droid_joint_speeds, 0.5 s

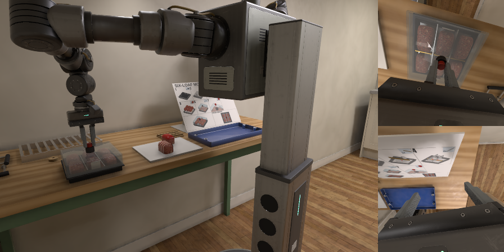R joints -29 128 23 115 -65 24 137, 428 -467 1162, 0 0 -100, 0 -100 0, 110. L joints 100 69 -118 115 -72 -4 123, 406 460 977, 1 0 -100, 21 98 0, 17. Torso joints 835. Base. Camera -404 757 1237, 69 -68 -25, -71 -71 -2

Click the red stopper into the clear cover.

[0.00, 0.00, 0.00, 0.00, 0.00, 0.00, 0.00, 0.00, 0.00, 0.00, 0.00, 0.00, 0.00, 0.00, 0.00, 0.54, 0.000, 0.000, 0.000, 0.000]
